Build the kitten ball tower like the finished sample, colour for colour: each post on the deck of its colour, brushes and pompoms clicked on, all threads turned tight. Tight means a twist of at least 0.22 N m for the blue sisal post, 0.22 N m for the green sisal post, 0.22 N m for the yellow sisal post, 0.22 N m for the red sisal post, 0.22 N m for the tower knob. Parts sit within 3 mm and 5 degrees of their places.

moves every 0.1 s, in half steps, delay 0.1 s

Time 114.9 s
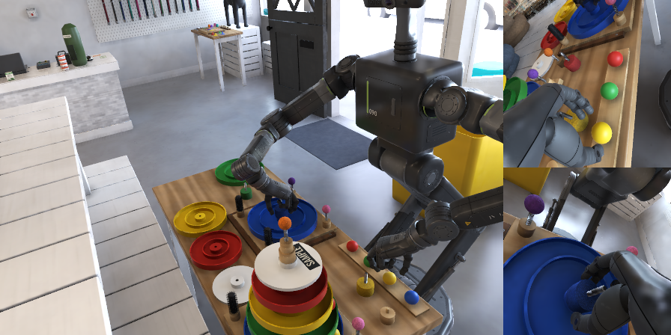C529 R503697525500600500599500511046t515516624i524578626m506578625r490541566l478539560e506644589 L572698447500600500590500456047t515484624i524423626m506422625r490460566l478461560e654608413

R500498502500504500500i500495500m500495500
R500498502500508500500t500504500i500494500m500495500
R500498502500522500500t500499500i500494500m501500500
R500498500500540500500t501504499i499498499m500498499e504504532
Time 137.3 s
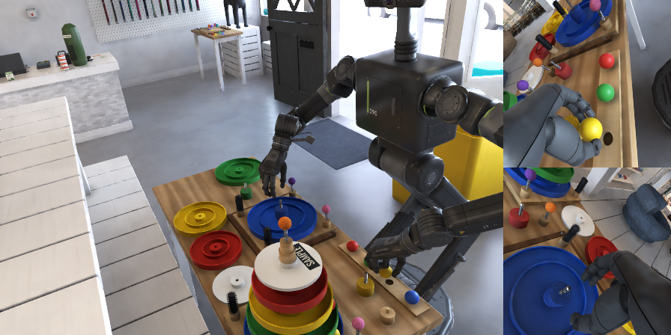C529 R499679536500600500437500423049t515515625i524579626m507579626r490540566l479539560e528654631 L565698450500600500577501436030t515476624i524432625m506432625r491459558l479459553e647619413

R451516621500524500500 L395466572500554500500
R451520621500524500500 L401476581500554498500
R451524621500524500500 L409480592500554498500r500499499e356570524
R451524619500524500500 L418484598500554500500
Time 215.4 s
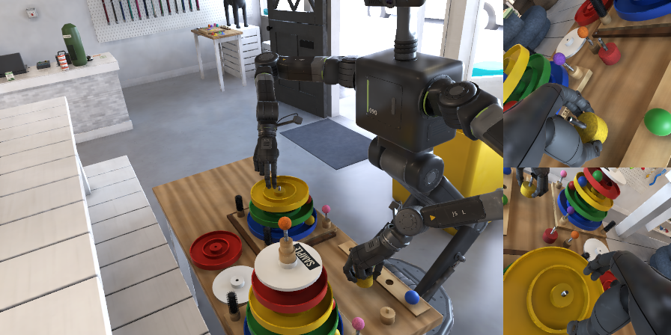C529 R496665528500600500481500402078t515501624i524594625m506594626r490540566l479539560e503599627 L553698445500600500600500492036t516478624i524427625m506427625r490460559l479460554e639614410

R374524547500538500500t500492499 L444416583498478500500e422516494
R374536547500534500500i500502499 L436430597500478498500t500474492r499499499l500499498e388530498
R376538545500528502500i500501500 L432436598500478500500e363530509
R382542544500518502500 L433444602500478500500e346530524
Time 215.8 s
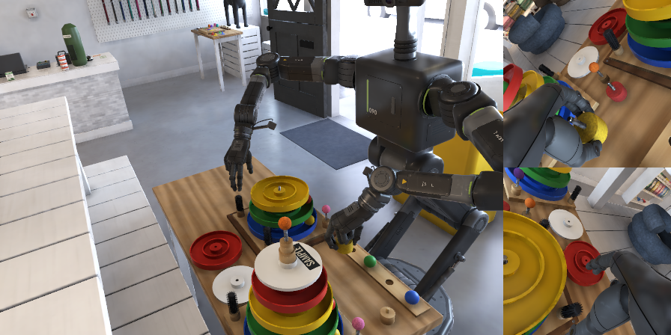C529 R467672538501600500456500410096t515489623i524604625m506605626r490540566l479539560e505601630 L540680465500600500600500509035t515478624i524428625m506427625r490459557l478459551e618617409

R391542540500510502500 L432446604500478500500t501474493m500514495r500499499
R422536530 L434450604500478500500
R457530518 L434452604498478500500
R483516507 L434454606498478500500e352504590
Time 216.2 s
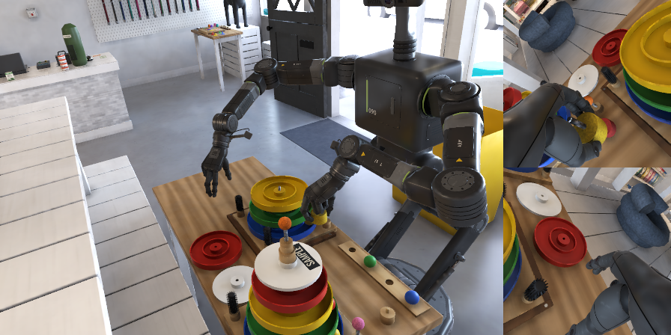C529 R451679545501600500452500412096t515489623i524605625m506605626r490540566l479539560e503605627 L528671483500600500597500523036t514478624i524428625m506427625r490458556l478458551e593621416

L432454608500478500500e361494605
L432460608500478500500e378492612
L432466606500478500500e396494619
L434476604500480500500e412488622
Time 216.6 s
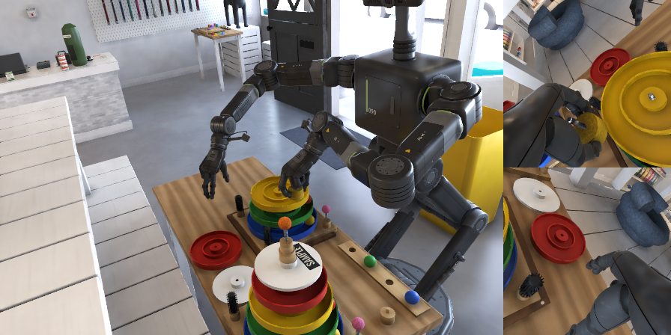C529 R449681545500600500452500412096t515489623i524605625m506605626r490540566l479539560e503607626 L511662508500600500592500540036t514478624i524428625m506427625r490458556l478458551e560621443

L440490596500482502500e429472611
L461510564500486502500e457480577
L483524530500490502500e481500542
L497520507
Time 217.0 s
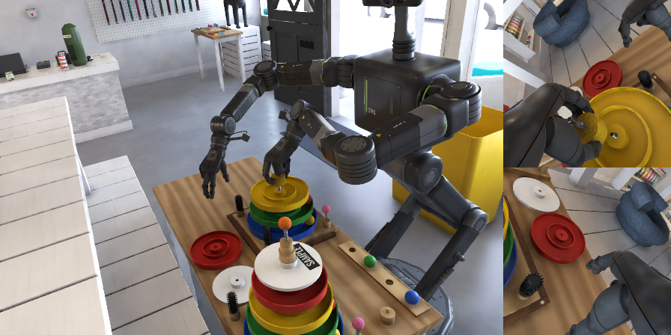C529 R449681545500600500452500412096t515489623i524605625m506605626r490540566l479539560e503607626 L502663522501600499587500550036t514478624i524428625m506427625r490458556l478458551e550618459

hold
hold
hold
L502498500
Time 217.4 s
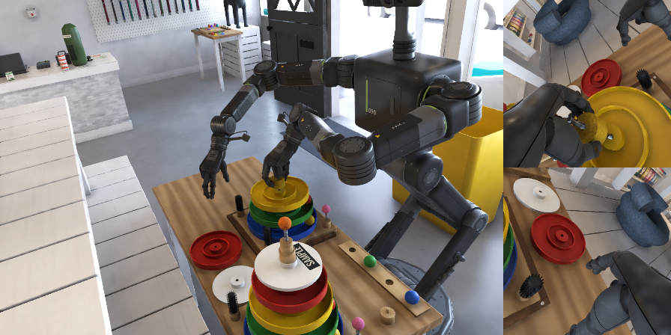C529 R449681545500600500452500412096t515489623i524605625m506605626r490540566l479539560e503607626 L502665522500600500587500550036t514478624i524428625m506427625r490458556l478458551e550619460

hold
hold
R506496497 L505498495
hold
hold
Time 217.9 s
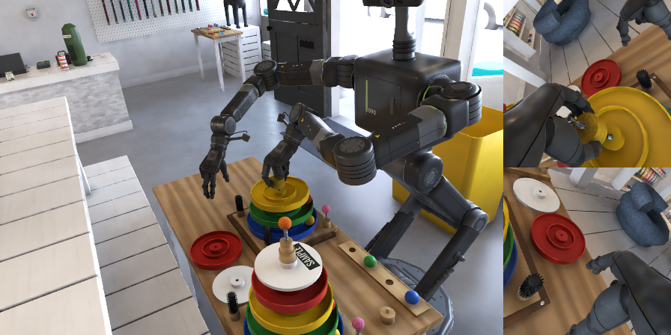C529 R450681545500600500452500412096t515489623i524605625m506605626r490540566l479539560e503607626 L502665522500600500587500550036t514478624i524428625m506427625r490458556l478458551e550619459

hold
L502498500
L503500504
L503500508
L504500511
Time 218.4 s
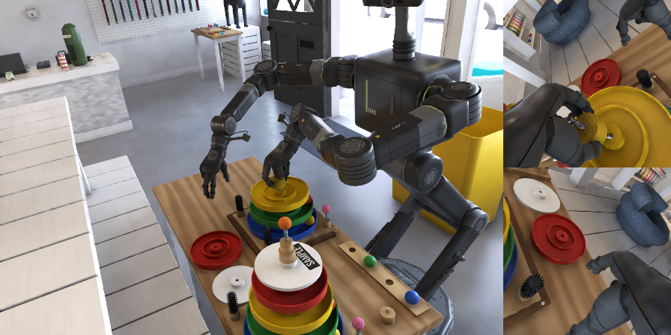C529 R450680545500600500452500412096t515489623i524605625m506605626r490540566l479539560e503607626 L502665522500600500587500550036t514478624i524428625m506427625r490458556l478458551e550619460

L504500511
L504502511
L504502509
L504502509
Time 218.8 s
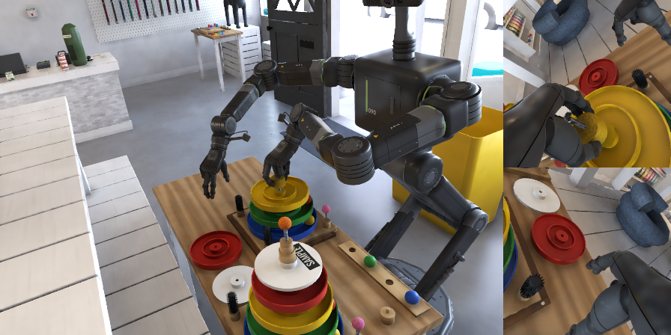C529 R450680545500600500452500412096t515489623i524605625m506605626r490540566l479539560e503607626 L502666525500600500587500550036t514478624i524428625m506427625r490458556l478458551e549620462

L503504508
L503508504
L502510500
L502510498
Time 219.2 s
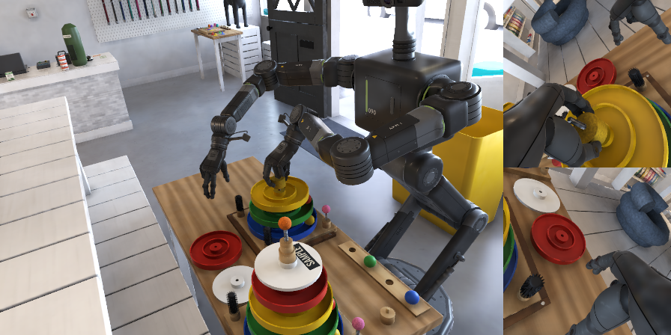C529 R450680545500600500452500412096t515489623i524605625m506605626r490540566l479539560e503607626 L503668526500600500587500550036t514478624i524428625m506427625r490458556l478458551e549621463

L502510498
L504510499
L504510499
L502508500
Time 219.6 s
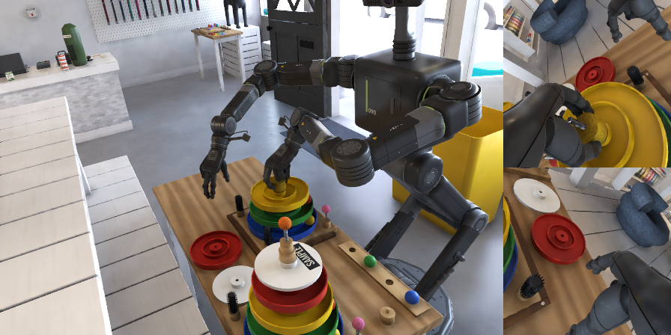C529 R450680545500600500452500412096t515489623i524605625m506605626r490540566l479539560e503607626 L503670526500600500587500550036t514478624i524428625m506428625r490458556l478458551e549622463

hold
Lt503472492m501513496r500499500
hold
hold
L502500500500518500500t503474493m500512497
